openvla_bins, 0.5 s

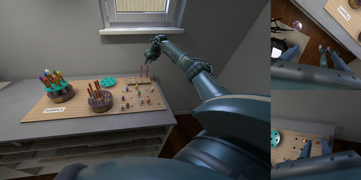R 100 -222 750, -24 35 90, 89 -29 35, 32. L -542 86 197, 0 76 65, 85 -34 40, 110. Base. Head -32 40. Camera 490, 0 -76 -65

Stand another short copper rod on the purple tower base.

128 151 148 129 129 129 73 128 128 128 128 128 128 255 128 128 128 128 128
